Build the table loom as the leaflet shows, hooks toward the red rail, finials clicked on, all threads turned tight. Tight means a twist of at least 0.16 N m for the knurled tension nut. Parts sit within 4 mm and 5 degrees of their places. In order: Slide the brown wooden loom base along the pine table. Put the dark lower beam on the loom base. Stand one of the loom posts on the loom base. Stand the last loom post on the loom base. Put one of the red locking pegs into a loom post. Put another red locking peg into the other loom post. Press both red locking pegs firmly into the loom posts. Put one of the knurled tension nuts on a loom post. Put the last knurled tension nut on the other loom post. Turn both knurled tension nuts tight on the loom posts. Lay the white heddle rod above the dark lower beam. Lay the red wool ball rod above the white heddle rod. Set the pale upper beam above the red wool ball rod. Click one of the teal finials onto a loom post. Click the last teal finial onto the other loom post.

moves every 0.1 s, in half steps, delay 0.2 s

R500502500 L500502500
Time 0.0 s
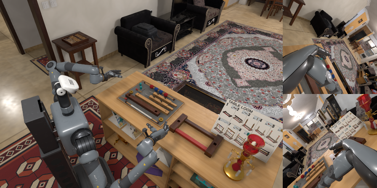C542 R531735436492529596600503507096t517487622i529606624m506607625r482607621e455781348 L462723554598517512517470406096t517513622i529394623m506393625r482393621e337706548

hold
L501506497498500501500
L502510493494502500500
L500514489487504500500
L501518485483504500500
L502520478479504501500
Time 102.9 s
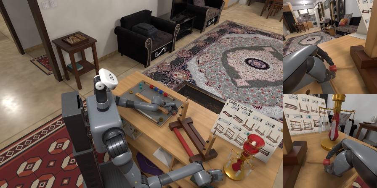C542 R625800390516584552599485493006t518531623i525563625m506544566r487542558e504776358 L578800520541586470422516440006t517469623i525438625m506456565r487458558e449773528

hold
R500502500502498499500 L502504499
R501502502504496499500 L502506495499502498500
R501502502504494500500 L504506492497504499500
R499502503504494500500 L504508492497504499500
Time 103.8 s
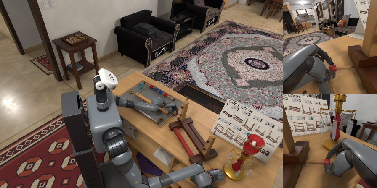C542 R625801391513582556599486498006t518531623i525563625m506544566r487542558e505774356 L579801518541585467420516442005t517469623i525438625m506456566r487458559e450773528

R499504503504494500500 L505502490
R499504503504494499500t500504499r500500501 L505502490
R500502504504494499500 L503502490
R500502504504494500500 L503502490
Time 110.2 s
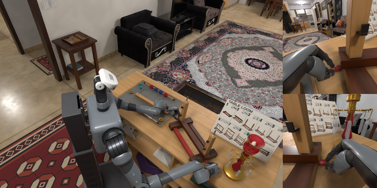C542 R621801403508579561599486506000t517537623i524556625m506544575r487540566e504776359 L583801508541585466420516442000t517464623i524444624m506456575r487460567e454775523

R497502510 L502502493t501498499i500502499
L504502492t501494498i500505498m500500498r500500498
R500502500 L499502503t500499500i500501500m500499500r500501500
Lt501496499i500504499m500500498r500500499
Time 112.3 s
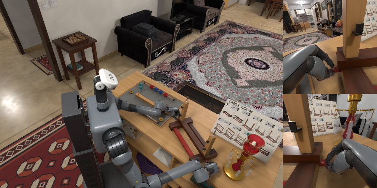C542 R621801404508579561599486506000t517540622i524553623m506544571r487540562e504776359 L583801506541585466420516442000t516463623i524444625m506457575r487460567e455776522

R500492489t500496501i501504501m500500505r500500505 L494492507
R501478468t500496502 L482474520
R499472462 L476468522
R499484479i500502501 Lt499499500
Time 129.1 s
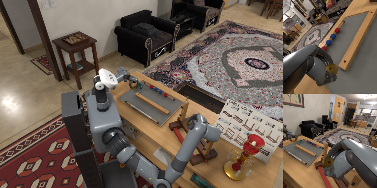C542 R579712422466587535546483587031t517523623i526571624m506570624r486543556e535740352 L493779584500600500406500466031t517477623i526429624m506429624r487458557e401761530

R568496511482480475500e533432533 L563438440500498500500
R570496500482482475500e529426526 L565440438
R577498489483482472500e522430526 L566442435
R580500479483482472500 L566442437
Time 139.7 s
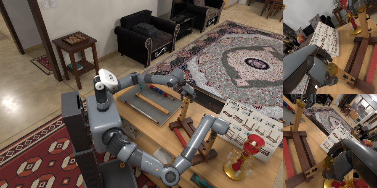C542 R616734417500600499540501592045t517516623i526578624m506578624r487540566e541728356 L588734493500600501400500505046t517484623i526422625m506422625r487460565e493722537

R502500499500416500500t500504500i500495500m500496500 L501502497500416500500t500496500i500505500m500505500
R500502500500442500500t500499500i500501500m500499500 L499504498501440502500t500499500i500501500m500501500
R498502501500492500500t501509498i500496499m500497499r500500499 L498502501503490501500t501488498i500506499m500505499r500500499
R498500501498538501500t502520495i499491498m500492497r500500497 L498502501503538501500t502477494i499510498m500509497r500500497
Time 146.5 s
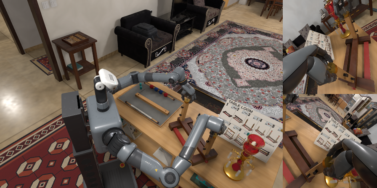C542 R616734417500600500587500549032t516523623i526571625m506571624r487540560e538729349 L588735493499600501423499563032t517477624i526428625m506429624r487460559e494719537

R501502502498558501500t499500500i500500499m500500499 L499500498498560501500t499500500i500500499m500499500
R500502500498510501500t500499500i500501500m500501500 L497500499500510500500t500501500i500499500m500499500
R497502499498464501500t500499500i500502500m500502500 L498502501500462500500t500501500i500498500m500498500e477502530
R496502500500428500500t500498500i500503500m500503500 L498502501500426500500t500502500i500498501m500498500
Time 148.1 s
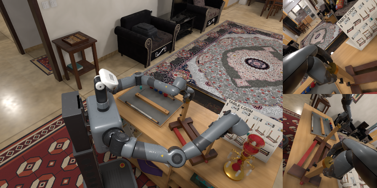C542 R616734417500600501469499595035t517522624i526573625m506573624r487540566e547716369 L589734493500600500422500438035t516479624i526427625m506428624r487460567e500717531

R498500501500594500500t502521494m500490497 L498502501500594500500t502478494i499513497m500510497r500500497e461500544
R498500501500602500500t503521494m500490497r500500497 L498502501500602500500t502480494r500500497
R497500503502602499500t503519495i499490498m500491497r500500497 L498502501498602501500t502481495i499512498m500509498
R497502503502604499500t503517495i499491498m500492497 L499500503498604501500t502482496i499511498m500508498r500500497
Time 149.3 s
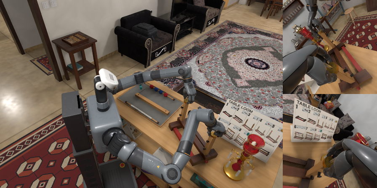C542 R616734418501600501600499499034t515522623i526573624m506573624r487540560e540728353 L589734493500600500465500594034t517478624i526426625m506429624r487460560e500715530

R499500496500406500500t500494500i500505500m500505500r500500501 L498502501502406499500t500506500i501494500m500494500r500500501
R500500496502398499500t500493500i500503500r500500503 L499502498500398500500i500496500r500500504
R501502497502396499500t501495500i500502500m500501500r500500504 L500502496499398498500t500504500i500499500r500500505
R502502499500396500500r500500504 L501504497499396498500m500498500
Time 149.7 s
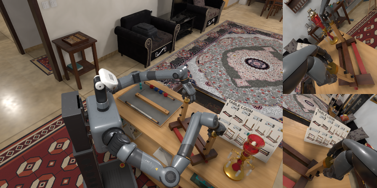C542 R616734417500600499584500554042t516519623i526577624m506577624r487540561e537727347 L588734493499600501420499559042t517482624i526422625m506425624r487460561e492718539

R502502499500396500500t501504500i500498500m500498500r500500503 L502504499499396498500t500495500i500503500m500502500r500500503
R502500499501398502500t500506500i500496500m500496500r500500502 L502502499500398500500t500494500i500505500m500504500e530480472
R502502499501400502500i500496500m500496500 L502502499500400500500
R502502499502416499500t500504500i500496500m500496500 L502502499502416499500t500500499i500505500m500504500
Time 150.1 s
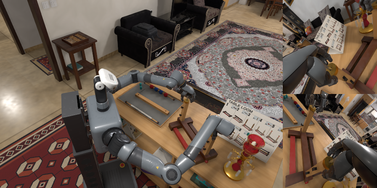C542 R616734417500600499521500598043t517517623i526577624m506577624r487540566e543722357 L589735493500600500401500485043t517482624i526423625m506423624r487460566e494717537

R501502502501438497500t500503500i500496500m500496500 L500502500503438501500t500499500i500501500m500499500
R498500501499466498500t500504499i500498500m500498500 L497500499503464501500t501491498i500503499m500502499r500500499
Rt501515497i500494499m500494499r500500498 Lt502480496i499508498m500507498r500500497
Rt502525493i499489498m500490497r500500497 Lt503471492i499513497m500513496
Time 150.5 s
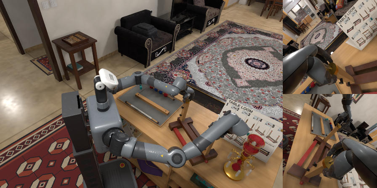C542 R616734417500600501465499594035t517521624i526573625m506572624r487540567e548714371 L589734493500600500424500435037t516480623i526427625m506427624r487460566e501715530

Rt502525492i499488497m500489496 L500502500t503474492i499514497r500500497
Rt502522494i499487497r500500497 Li499515497m500513496r500500497
Rt502514497i499490498m500492498r500500497 Lt503477493i499514497m500512497
Rt502513497i499491498m500493498 Lt502479494i499513497m500511497r500500497
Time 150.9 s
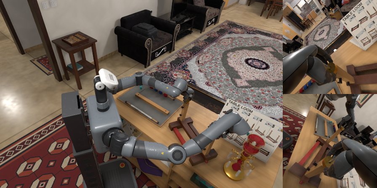C542 R616734417500600501464500593031t517524623i526573625m506572624r487540564e548714371 L589735493500600501426500433031t516475623i526428624m506428624r487460563e501715529

R500498500t501512498i499492499m500494499r500500497 Lt502481495i499511498m500510498r500500497
Rt501511498i499493499m500495499 Lt502484496i499509498m500508498
R499500503t501510498i500494499r500501497 Lt502486497i499508499m500507498r500499498
Rt501509498m500496499 L498502501t502488497i499507499m500506498r500499498
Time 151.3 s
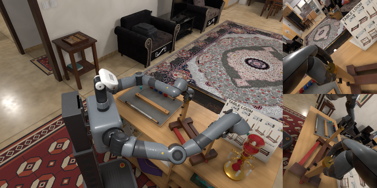C542 R616734417500600500464500593032t517523623i526572625m506571624r487540560e548714372 L589734493500600501426500433031t516476623i526428624m506428624r487460559e501715529

Rt501508498i500495499m500497499r500501498 Lt501491498i500506499m500505499
Rt501508499r500501498 Lt501494499i500505499m500503499r500499499
R498500501500512500500 L498502501500512500500t501493499
R497500499500536500500t501510498m500496499r500501499 L498502501498536501500t501491498m500504499r500498499
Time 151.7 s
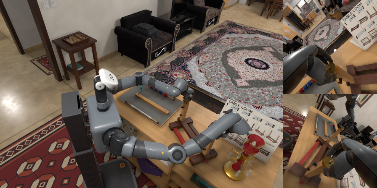C542 R616734417501600500464500593033t517522623i526572625m506571624r487542557e548714372 L589734493500600501426500433033t517477623i526428625m506428624r487459557e501715529

R497500499498562501500 L498502501498562501500t500490498
R496500500501584502500t501509498 L498502501500586500500t500488498i500506499m500504499e458498547
R496500501502598499500t502510498 L496502501500600500500t500486497i499507499m500506499
R496500501500602500500t502511498i500494499 L496502501498602501500t501484496i499508498m500507498
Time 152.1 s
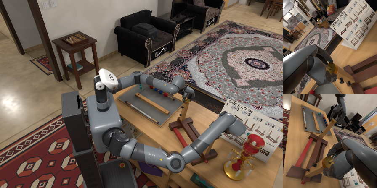C542 R616734417500600499508501600033t516522623i526572625m506571624r486543556e543722359 L589735493499600501404500472032t517477623i526428625m506428624r486457556e495716537

R499500503500604500500t502513497m500495498 L499502503498604501500
R499502503502604499500i499493499 L500502504498604501500
R499502503502602499500 L501502502497604499500t501486497
R501502502500602500500 L501502502498604501500t500485497
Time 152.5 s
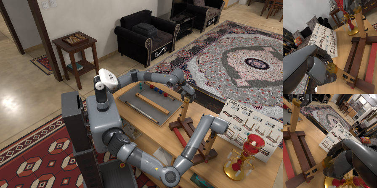C542 R616734417500600500576500565032t516523623i526572625m506571624r486543556e537726347 L588735493499600501412499548032t517477623i526428624m506429624r486457556e491717540

R501500502500594500500t501506499i500496499m500497499 L501502502500592500500t500493498i500504499m500503499
R503502501498576501500t500499500i500500499m500499500 L500502500498574501500t500499500i500500501m500501500
R500500500498536501500i500501500m500501500 Lt500501500i500499500m500499500
R500500500498486501500t500499500i500502500m500502500 L497502499500486500500t500501500i500498500m500498500
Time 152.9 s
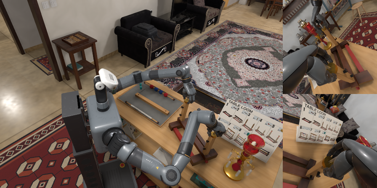C542 R616734418500600501600500502034t516522623i526572624m506572624r486543556e539726351 L589735494500600500462500592033t517478623i526427624m506428624r486457556e499715531

R497502499500442500500t501499500i500503500m500503500 L497502499502442499500t500502500i500498500m500497500
R497500499500414500500t500498500i500503500m500503500 L498502501502414499500t500502500i500497500m500497500
R499500496500402500500t500495500i500504500m500505500r500499504 L499500498500402500500t500505500i500496500m500496500r500502504
R501502497500398500500r500499505 L500502496500398500500r500501505
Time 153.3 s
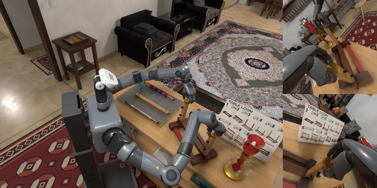C542 R616734418500600500593500537038t516520623i526575624m506575624r486543556e538726348 L588735494500600501432499574038t517480623i526425625m506426624r486457556e494717537

R503504497500396500500m500502500r500499505 L501504497499396498500i500499500r500501505
R503502497502396499500t501499500r500499506 L501504497499396498500r500501506e507486495
R502502499502396499500t501506500i500495500m500495500r500499506 L502502499499396498500t500494500i500505500m500504500r500502506
R502502499500398500500 L502502499500398500500t500495500
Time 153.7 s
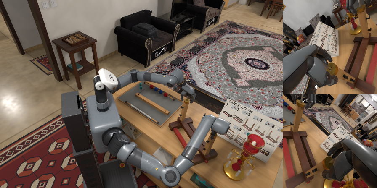C542 R616734417500600500540500592046t516516623i526578624m506578624r487541562e540724351 L588735493499600501400499504045t517484623i526422625m506423624r487458562e491716540

R502502499500408500500t500505500m500495500 L502502499500408500500t500495500i500505500m500504500
R501502502500426500500t500504500i500496500m500495500 L502502499502424499500t500496500i500504500m500504500e539480456
Rt500506499m500498500r500500499 L500502500503464501500t500495499i500502500m500501500
R497500499497516499500t501517496i499492499m500494498r500500497 L498500501501514502500t501484497i500507499m500506499r500500498
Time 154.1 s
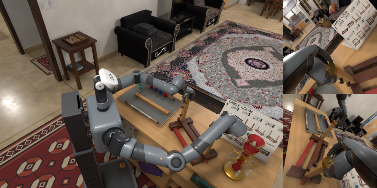C542 R616734417500600501473499596035t517521624i526573625m506572624r487541567e547715368 L589735493500600500420500440035t517479624i526427625m506427624r487460567e499714532

R497500499497558499500t502527492i499488497m500490496 L496500500501556502500t503474492i499511497m500511496r500500497
R497500499500586500500t502523493i499489497r500500497 L496500500500586500500i499512497
R496500501502600499500t503522494i499487497m500489497r500500497 L496500501500600500500t502476493i499513497m500513496r500500497
R496500501500602500500t503520495i499488498r500500497e464514426 L497500503500604500500t501479495m500512497r500500497
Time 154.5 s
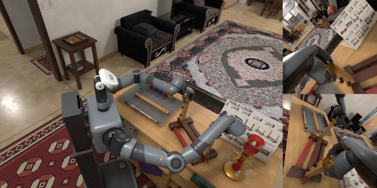C542 R616734417500600499508501600031t516524623i526572624m506571624r487541564e543721358 L589735493500600501404500472031t517476623i526428624m506428624r487460564e494715537

R496500501500602500500t503518496i499489498m500490498r500500497 L499500503498604501500t501481495i499511498m500511497
R499502503502602499500t503516496i499491498m500492498r500500497 L499500503498604501500t501482496i499509498m500509498r500500497
R499502503502604499500t503513497i499493498m500494498 L501500502498604501500t501485497i499507499m500507498
R499502503500604500500t503510498i500495499m500496499r500501497 L501500502498604501500t501487497i500506499m500506498r500499497
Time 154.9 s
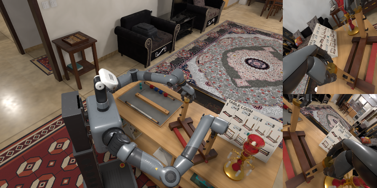C542 R616734417500600500576500565031t516523623i526572625m506571624r487541560e537724346 L588735493499600501412499547032t517477623i526429624m506429624r487460561e491716541

R501502502500594500500t501505499i500497499m500498499r500500499 L501500502498596501500t500493499i500503500m500503500r500500499
R501502502500574500500t499500500i500499500m500499500r500500501 L500500500498576501500t500499500i500501500m500501500r500500502
Rt499499500i500501500m500501500 Lt500501500i500499500m500499500
R500502500498486501500t500499500m500502500 L499502498500486500500t500501500i500499500m500499500
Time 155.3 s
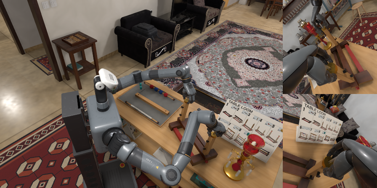C542 R616734418501600501600499502033t516522623i526572624m506571624r487541558e539724350 L589735494500600500461500592034t517478624i526428625m506428625r487460559e499714532

R497502499498442501500t501499500i500502500m500502500r500500501 L497500499502444499500t500502500i500498500m500498500
R497502499500414500500t500498500i500503500m500503500 L497500499500414500500t500502500i500497500m500497500e455502551
R499500498500402500500t500493500i501506500m500506500r500499503 L499502498500400500500t500506500i501494500m500494500r500500502
R501500497500398500500t500495500i500504500r500499505 L499504498500398500500t500505500i500496500m500496500r500500504
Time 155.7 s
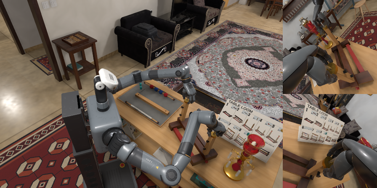C542 R616734418500600500593500537037t516520624i526574625m506574625r487541560e537724347 L588735493500600501432499574038t517480624i526426625m506426625r487460561e494715538

R503500497502396499500t501497500i500502500m500503500r500500505 L501502497499398498500t500503500r500500504
R501502497502396499500r500500504 L501504497499398498500r500500503
R502502499502398499500t501506500i500495500m500495500r500500503 L502502499499396498500t500493500i500505500m500505500r500500502
R502502499500398500500 L502502499500396500500t500494500
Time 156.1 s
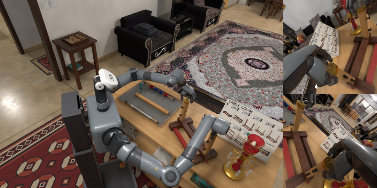C542 R616734417500600500540500592046t517516624i526578625m506579625r487540565e540723350 L588735493500600501400499505046t517485624i526422625m506422625r487460565e491714541

R502500499500408500500t500505500i500495500m500495500 L502502499500408500500t500494500i499506500m500505500r500500501
R501500502500426500500t500504500i500495500m500495500 L500502500502426499500t500499500i500501500m500501500
Ri500498500m500498500r500500499 Lt500491498i500504499m500504499r500500499
R497502499497514499500t501513497i500494499m500494498r500500498 L497502499501514502500t501481495i499509498m500509497r500500497
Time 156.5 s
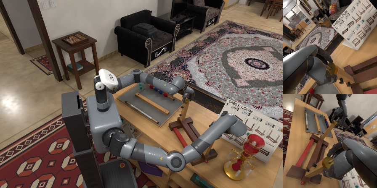C542 R616734417500600501473499596035t517521624i526573625m506573625r487540567e547715368 L589735493501600500419501441036t517479624i526427625m506427625r487460566e499713533

R497502497497558499500t502524493i499490497m500490496r500500497 L497502499501556502500t502478494i499511498m500510497e473494531
R497502499500586500500t502525492i499489497m500489496r500500497 L497500499501586502500t502480495i499511498r500500497
R498502501500600500500t502523494i499488498m500488497r500500497 L498500501501600502500t502479495i499513498m500511497r500500497
R497502503500604500500t502521495i499489498r500500497 L499500503498604501500t501481495i499511497m500510497
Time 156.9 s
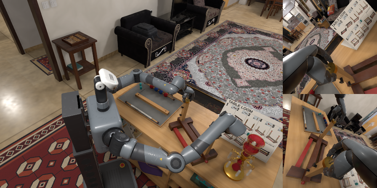C542 R616734417500600500508500600031t517524623i526571624m506572624r487540564e543720358 L589735493499600501404500471031t517476623i526428625m506428624r487460563e494713538

R497502503502602499500t503520495m500489497r500500497 L499500503498604501500t501483496i499510498m500508498r500500497
R498502501500602500500t503517496i499492498m500491497r500500497 L499500503498604501500t501486497i499507498m500506498r500500497
R500504500500602500500t503514497i500494499m500493498r500500497 L501500502498604501500t501489498i500506499m500505499
R501504502500604500500t502511498i500495499m500494499 L501500502498604501500t500490498i500505499m500504499r500499498
